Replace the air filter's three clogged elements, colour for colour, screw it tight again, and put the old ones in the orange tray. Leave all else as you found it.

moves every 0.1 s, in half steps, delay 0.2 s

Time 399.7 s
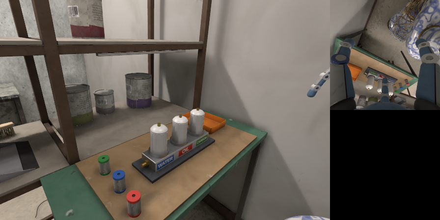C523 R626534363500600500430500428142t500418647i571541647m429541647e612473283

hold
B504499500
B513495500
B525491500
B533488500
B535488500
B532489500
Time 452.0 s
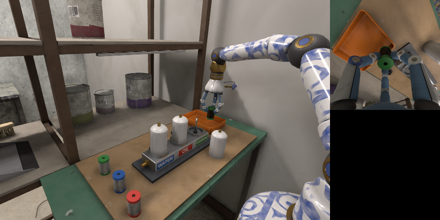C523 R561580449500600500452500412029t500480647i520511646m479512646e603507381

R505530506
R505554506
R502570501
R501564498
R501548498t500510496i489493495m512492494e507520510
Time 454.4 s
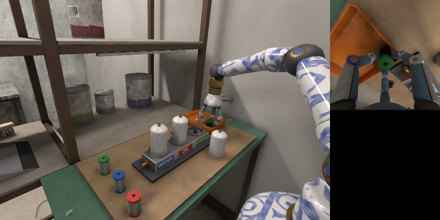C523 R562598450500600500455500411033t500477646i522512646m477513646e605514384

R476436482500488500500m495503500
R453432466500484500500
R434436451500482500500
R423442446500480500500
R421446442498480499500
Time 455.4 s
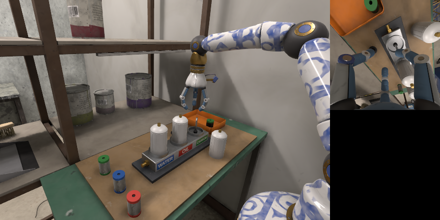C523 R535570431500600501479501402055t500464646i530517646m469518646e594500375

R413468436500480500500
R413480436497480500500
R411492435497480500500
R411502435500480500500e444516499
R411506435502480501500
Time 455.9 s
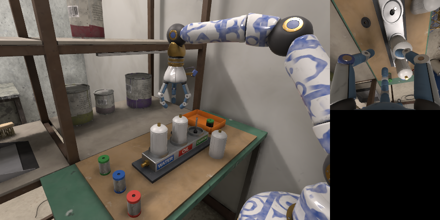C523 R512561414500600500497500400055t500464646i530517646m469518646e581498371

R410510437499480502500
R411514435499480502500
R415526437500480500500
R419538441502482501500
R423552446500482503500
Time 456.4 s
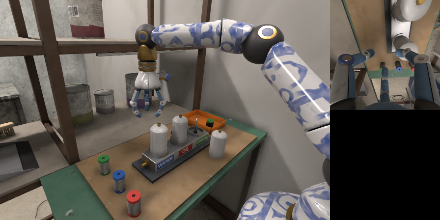C523 R485564395501600500518500402055t500464646i530517646m469518646e563503370

R426560446499480502500
R427566447500480500500
R429568448502482501500
R434564452500484503500
R440556456500488503500
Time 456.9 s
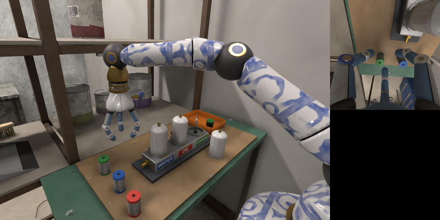C523 R464579380501600500535499406055t500464646i531517646m469518646e545514366

R454540468
R470526480502496501500
R487512491
hold
R500500500
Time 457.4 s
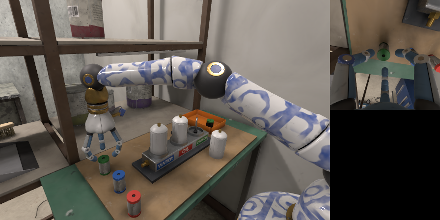C523 R452590371501600500543500410055t500464646i531517646m469518646e532525359

Re502506507
hold
hold
hold
R499506502t500505500i496498500m504498500
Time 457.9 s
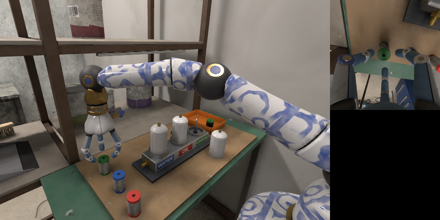C523 R452591371500600500543500410055t500464646i531517646m469518646e532526360

R499516502
R498528503
R498536503t500505500i496498500m504498500
R497538500t500504500i496498500m504498500
R498534499t500504500
R500526500t500504500i496498500m504498500
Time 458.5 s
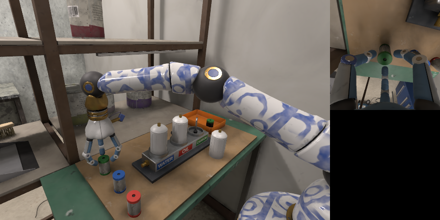C523 R451596372500600500543500410046t500470646i527515646m473515646e531528361

R502516501t500504500i497498500m504498500
R500506500t500504500i497498500m504498500
R500502500t500504500i497498500m504498500
R500500500t500504500i501500500m504498500
Rt500501500i500499500m500499500
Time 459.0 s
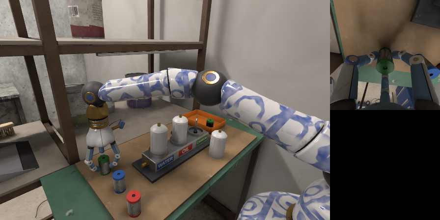C523 R451602372500600500543500410033t500476646i522513646m479513646e531530361

Rt500504498i494497498m505497498
Rt500507497i489494496m509494496
Rt500506497i491495496m508495496
Rt500507497i491494496m509495496
R500498500
R500486500
R503468502500502500500
R516448509499506502500
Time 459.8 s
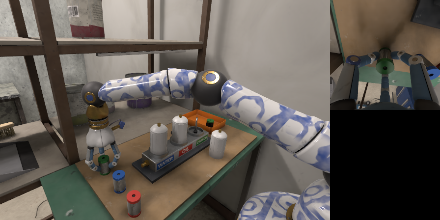C523 R451602372500600500543500410030t500478646i520512646m481511646e531530361

R531434518500510500500
R550426529500514500500
R563426536498518499500
R570430539498518499500t500509496i490494495m510493495
R572432540498518499500t500510496i488493494m511492494e566450521
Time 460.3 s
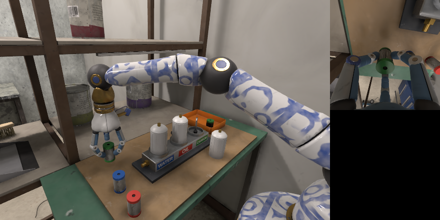C523 R457588375499600501536501407030t500478646i520512646m481512646e538521364

R572432540498520499500m512492494e564456517
R572432543498520499500
R572434543500520497500i488492495
R575438543500518497500
R582448548498518499500
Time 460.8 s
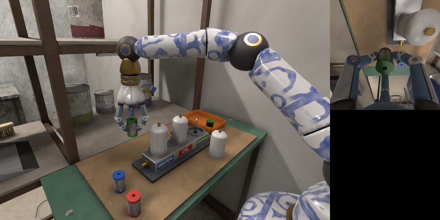C523 R476570386499600500519500402029t500478646i520512646m481511646e556506368

R587460551500520500500
R588472552500520500500
R591478552498520499500
R593484553500518497500e562482501
R591490552500518497500
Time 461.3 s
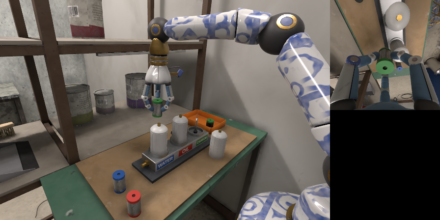C523 R496558397499600501503501400029t500478646i520512646m481511646e574496367

R588508549498520499500t500509497i490493496m510494496
R583526549500520500500t500508497i492494496m508494496
R580538546501518498500t500507497m507495496
R575542543501516498500
R563536536500512500500t500509497i491494496m509494496
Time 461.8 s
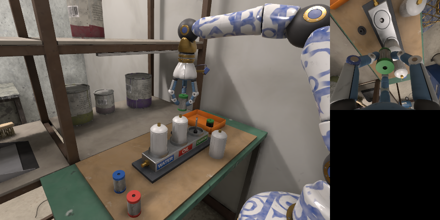C523 R520557411499600500485500401029t500478646i520512646m481511646e590492367

R547526527500506500500t500510496i490493495m510493495
R530516517t500509497i491494496m509494497
R516508509t500507497i492494497m507495497
R505504504
hold
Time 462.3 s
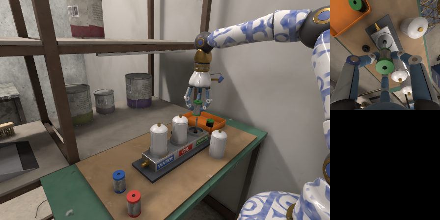C523 R537567421500600500474500403029t500478646i520511646m481511646e598493367

hold
hold
R500510497
R500526497
R498544499
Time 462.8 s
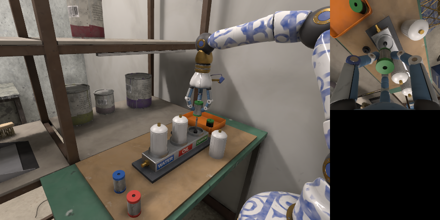C523 R538568421500600500474500403030t500477646i520511646m481511646e598493367

R498556499e503518520
R500558500
R500550500500502500500t500509497i490493495m509493496
R501538498t500511496i489492494m510493495
R500526500i488492494m511492495
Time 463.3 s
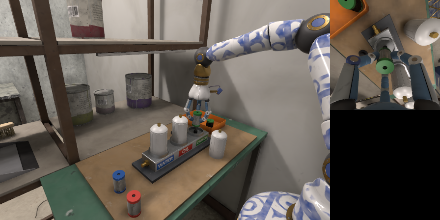C523 R538581421500600500474500403030t500477646i520511646m481511646e598496371

R500522500t500509496i490493495m509494496
R500522500t500508497i493495497m507495497
R500518500
R500512500
hold
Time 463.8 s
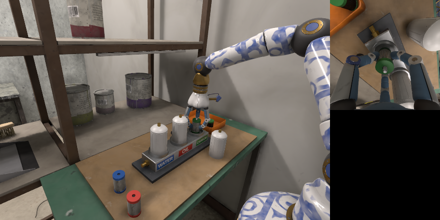C523 R538588421500600500474500403029t500477646i520511646m481511646e598498373

Ri492494496m508494496
Rt500509496i490493495m509493495
Rt500510496i489492495m510493495
R500500500t500511496m511492495
Ri489492495
hold
hold
R500500500
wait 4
R500502500500496500500t500505498i495496498m505496498
R500504500500494500500t500499500i500500501m500500501
R500502500i501500500m499501500
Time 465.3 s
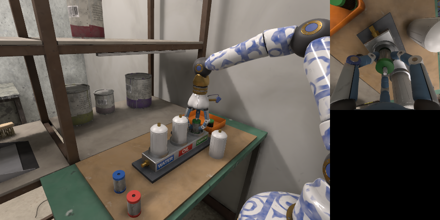C523 R538589421500600500474500403029t500478646i520511646m481511646e598499374

R500500500500498500500t500498500i502501500m499501500
R500498500t500498500m498501499
R500494500t500497500i503501500m497501500
R500482500t500494500i505503500m494503500
R500468500i504502500
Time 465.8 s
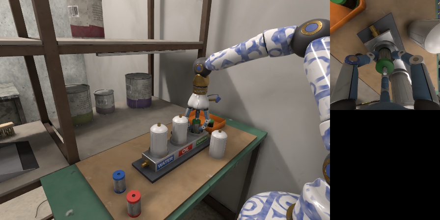C523 R538589421500600500477500403034t500475647i522513646m479512646e598499374

R500448500500506500500i503502500
R500432503500510500500
R491436508498516499500m499501500
R480454520498520499500
R464482538500520500500
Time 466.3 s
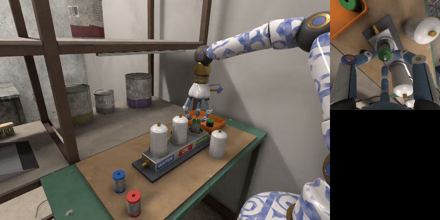C523 R538576421500600501472500404045t500469647i527515646m474515646e598495370

R452502552500522500500
R451530551500522500500
R458554544500522500500
R464574538500522500500
R466586537503522500500
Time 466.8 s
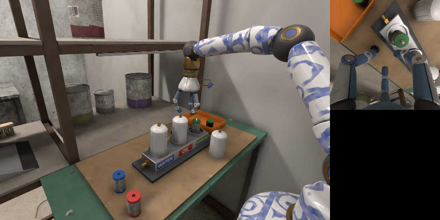C523 R527576432500600499453499412046t500469647i527515646m473516646e587502376

R465588534503518500500
R470580530502514501500e470560528
R479562522e479548522
R487538515e487530511
R492518507
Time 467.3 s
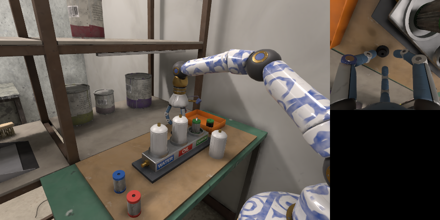C523 R519597441500600499439499421046t500469647i527515646m473516646e576518385

hold
hold
hold
hold
R500506500t500505500i496498500m504498500
R500514500
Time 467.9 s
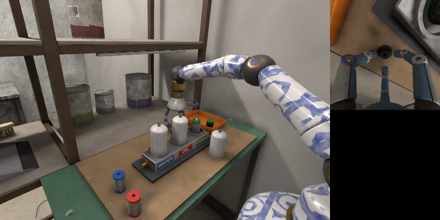C523 R517601442500600500439500421046t500469647i527515646m473516646e574522387

R499522502t500505500m504498500
R499526502501502498500t500505500i496498500m504498500
R500522500t500505500i496498500m504498500
R500514500t500505500i496498500m504498500
Rt500505500i496498500m504497500
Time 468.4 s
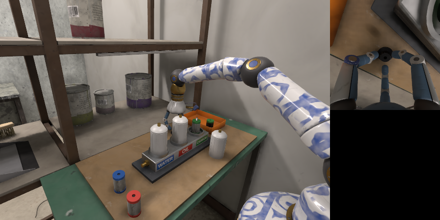C523 R517605443500600500439500421036t500475647i523513646m477513646e574524388

Rt500505500i496498500m504497500
Rt500505500i496498500m504497500
Rt500505500i496497500m504498500
Rt500503499i497498499m503498499
Rt500508495i489493494m511494494
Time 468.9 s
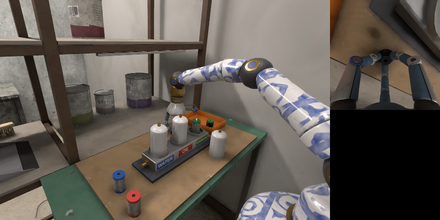C523 R517607443501600500439500421023t500482647i518511647m483510647e573525388

Rt500514492i482489489m518490489
Rt500516492i480488488m520489488
hold
hold
R500486500500498500500
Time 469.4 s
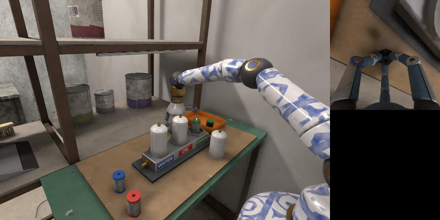C523 R517607443501600500439500421020t500484646i517509646m484509646e573525388

R501468498
R510446490500490500500
R519428481500482500500
R530416470499472502500
R538414461499464502500
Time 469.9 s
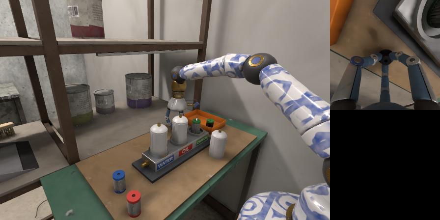C523 R518598441500600500443501418020t500484646i517509646m484509646e575521386

R544414458500460500500
R545418456498460499500e555444466
R546428454498462499500e555450466
R545446456498464499500
R540474460497474500500
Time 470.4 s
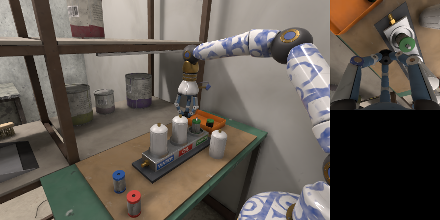C523 R529576431500600501473501404020t500484646i517509646m484509646e588504378

R533498465497484500500
R524508478i480490489m518488489
R512506487
hold
R501500498t500512494i483491491m516491491
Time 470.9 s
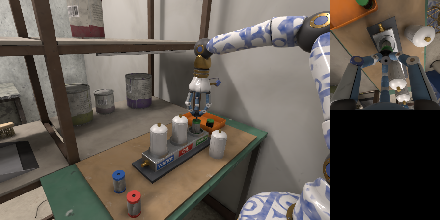C523 R538572422500600500490500401020t500484646i516510646m484509646e598495370

Rt500510495i487492493m514493493
hold
hold
R500504500
R502510501
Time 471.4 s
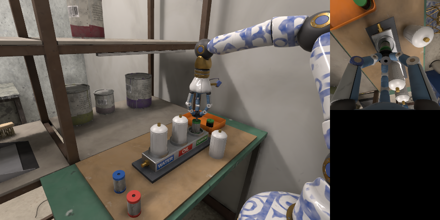C523 R538572421500600500490500401020t500484646i516510646m483509646e599495370

R502512501
R500510500
R498510499
R500512500
R500512500
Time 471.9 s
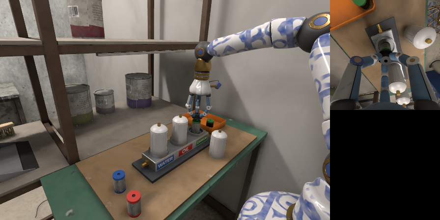C523 R538575422500600500490500401020t500484646i516510646m483509646e599495370

R501510498
hold
hold
R502502501t500512494i484490491m518492491
R502502501500506500500t500510496i487492493m515494493
R503502500500534500500t500511495i485490492m517493492
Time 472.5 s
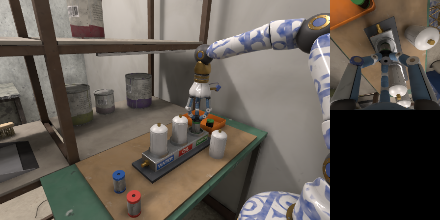C523 R538577421500600500490500401020t500484646i516510646m483509646e599496371

R503502500500564500500t500513494i483489490m518491490
R503502500498590499500t500515493i481490489m520489489
R504504498498606499500i480491489
R504502498500610497500t500514493m519488488e480486483
R502502497498612499500
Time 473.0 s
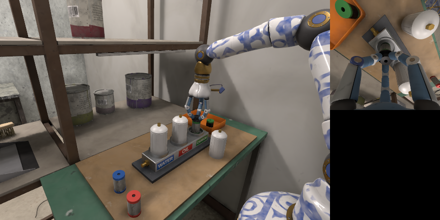C523 R538577421500600500450500413020t500484646i517508646m484510646e596494369

R502502497498612499500
R502502497498610499500
R500502497498610499500
R500502497500612500500
R500502497500612500500
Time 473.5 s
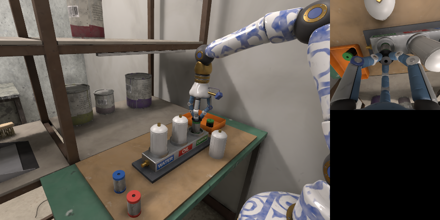C523 R539577421500600500400500498020t500484646i516509646m484510646e590490364

R498502499498610499500i479492489m518487489e483496490
R498504499498612499500
R498504499498610499500
R497502500498610499500
R497502500500610500500
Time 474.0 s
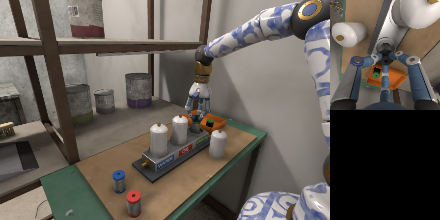C523 R538577420500600500447500585020t500484646i516509646m484510646e585488360

R497504500500610500500
R498504503500610500500e486500495
R498504503500610500500
R498504503500612500500i480493489
R498504503498610499500
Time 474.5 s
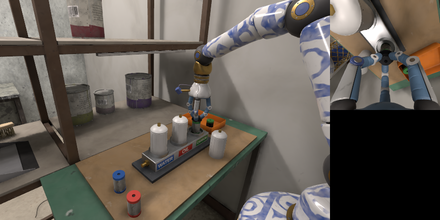C523 R538577420500600500545500590020t500484646i516509646m484509646e580487357

R499504504498610499500
R500504503500610500500
R500504503500608500500
R500504503500600500500
R500504503501582498500e491500498
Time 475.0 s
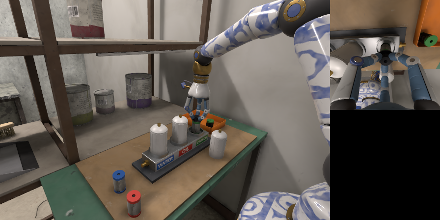C523 R538577421500600500598500519020t500484646i515509645m483509646e575487355

R500502503501548498500
R500502503500516500500
hold
hold
R500500500500500500500
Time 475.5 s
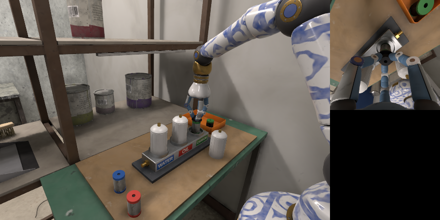C523 R538577421500600500587500451020t500484646i515510645m483509646e573486354

hold
hold
hold
R500502500500496500500t500509496i489495495m513493494
R502504501500492500500t500501499i498499499m502499499
R502502501501484498500t500499500i501500500m499500500
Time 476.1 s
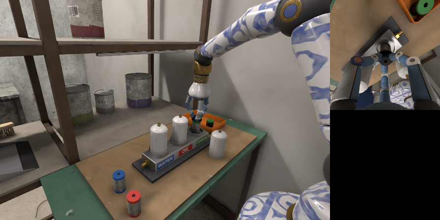C523 R538577421499600500587501451020t500484646i515510645m483509646e573486354

R502502501501468498500t500499500i501501500m499501500
R501500498500436500500t500498500i502501500m499502500
R502500497500406500500t500498500i502501500m499503500
R503498500500392500500t500496500i503501500m498504500
R503498500500390500500i502501500
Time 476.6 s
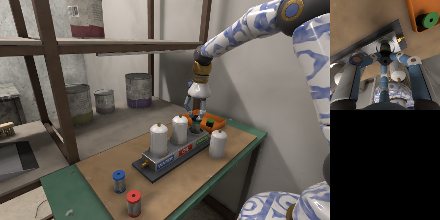C523 R538577421500600500599500486025t500481646i517512646m480509646e574486354

R501498498500390500500t500499500i501500500m499501500
R500498500499390502500m501499500
R500500500499388502500t500499500i501500500m501499500e524504515
R500500500502390501500t500498500m501500500
R500500500502390501500i502500500m500501500
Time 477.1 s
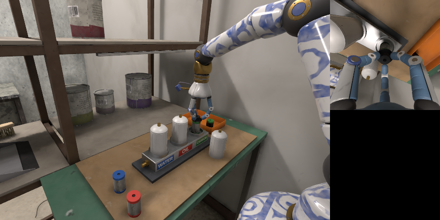C523 R538577421500600500562500578030t500478646i519512646m479511646e578486356

R500500500500388500500
R500500500500390500500t500499500
R500498500500390500500i501500500
R500500500500390500500i501500501
R500500500500390500500e524508518
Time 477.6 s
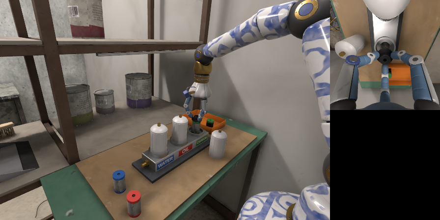C523 R538577421500600500465500594032t500476646i521512646m479512646e583487359

R500500500500390500500
R500500500500390500500
R500500500500390500500
R500500500500390500500
R500498500500390500500
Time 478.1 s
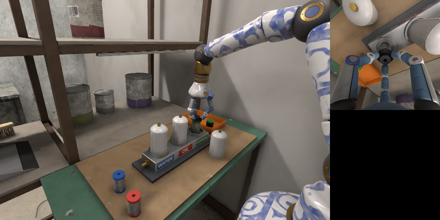C523 R538577421501600500402501517033t500476646i522512647m479512646e589489363

R500500500499390502500e527514517
R500500500500390503500
R500500500502392501500
R500500497502396501500
R500500500500408500500e523518519
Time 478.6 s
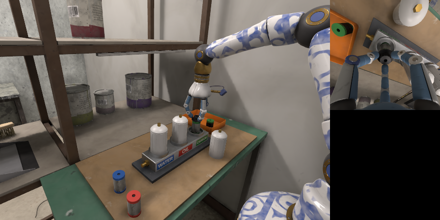C523 R538577421500600500435500424033t500476646i522512647m479512646e595492367

R502500501500444500500
R500500500500480500500
hold
hold
R500500500500494500500t500502500i497498500m501499500
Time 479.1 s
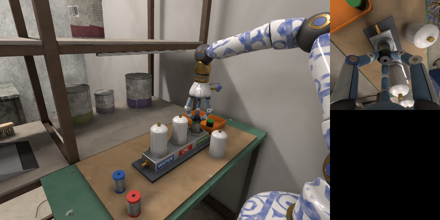C523 R538577421500600500484500401033t500476646i522512647m479512646e599495371

R500500500500488500500t500504500i495497500m503498500
R500500500500490500500
R500500500500502500500t500504501i495497500m503498501
R500500500500532500500t500504500i495497499m503498500
R500500500500566500500t500505500i499500499m499500500
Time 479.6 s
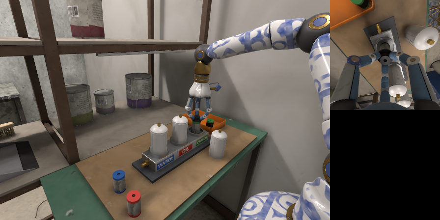C523 R538577421500600500489500401026t500479646i518510647m481511646e599496371

R500500500500590500500t500504498i493497497m506497497
R498500499498604499500t500509495i485493492m513492493
R498500499498610499500t500514492i478489488m520489489
R498498499500608500500i478490487e482488484
R500498500500610500500t500514493
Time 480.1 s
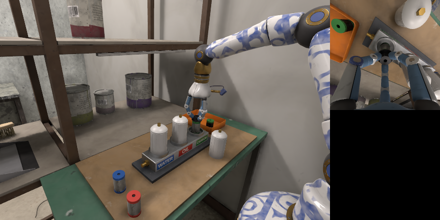C523 R538577421500600500426500433021t500482646i517508646m484509646e595492367

R500498500500610500500m517491491
R500498500500610500500
R500498500498610499500
R499498502498610499500
R499498502500610500500
